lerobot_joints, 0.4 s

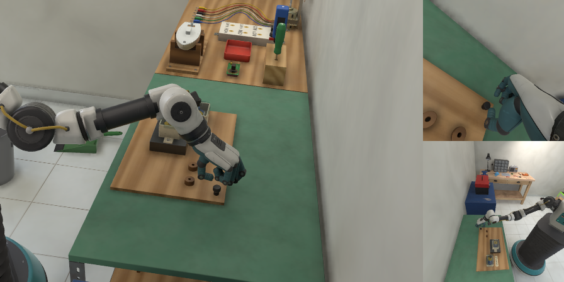R joints 43 30 64 10 -71 22, 600 -533 45, 0 0 -100, 82 -57 0, 15, tips 17 26 106, 17 68 107, 6 44 74, -10 40 66, -21 39 59. Torso joints 294. Base. Camera 52 -1354 791, 45 71 -54, 87 -48 9
{"j1.pos": 42.7, "j2.pos": 29.8, "j3.pos": 64.3, "j4.pos": 10.0, "j5.pos": -70.7, "j6.pos": 22.4, "grip.pos": 16, "thumb_x.pos": 16.7, "thumb_y.pos": 25.6, "thumb_z.pos": 106.4, "index_x.pos": 17.2, "index_y.pos": 68.0, "index_z.pos": 107.4, "middle_x.pos": 6.5, "middle_y.pos": 43.6, "middle_z.pos": 73.8, "ring_x.pos": -9.8, "ring_y.pos": 40.5, "ring_z.pos": 66.2, "little_x.pos": -21.5, "little_y.pos": 38.9, "little_z.pos": 59.5, "t1.pos": 294.1, "forward.pos": 0.0, "left.pos": 0.0, "turn_left.pos": 0.0}

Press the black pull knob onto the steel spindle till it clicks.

{"j1.pos": 42.2, "j2.pos": 29.6, "j3.pos": 64.2, "j4.pos": 9.8, "j5.pos": -70.2, "j6.pos": 22.6, "grip.pos": 16, "thumb_x.pos": 16.7, "thumb_y.pos": 25.4, "thumb_z.pos": 106.4, "index_x.pos": 17.1, "index_y.pos": 68.0, "index_z.pos": 107.3, "middle_x.pos": 6.5, "middle_y.pos": 43.8, "middle_z.pos": 73.5, "ring_x.pos": -9.8, "ring_y.pos": 40.5, "ring_z.pos": 66.3, "little_x.pos": -20.8, "little_y.pos": 39.0, "little_z.pos": 59.4, "t1.pos": 294.1, "forward.pos": 0.0, "left.pos": 0.0, "turn_left.pos": 0.0}
